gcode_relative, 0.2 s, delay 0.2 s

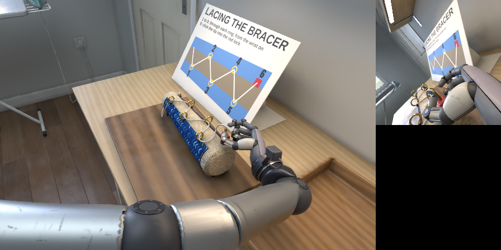R 580 -214 126, -33 94 2, 94 33 1, 14, tips 14 21 91, 14 59 92, 5 36 62, -8 34 55. Base. Camera 210 -491 509, 52 57 -63, 74 -67 1

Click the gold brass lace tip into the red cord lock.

G91 G1 X1.2 Y-5.4 Z26.1
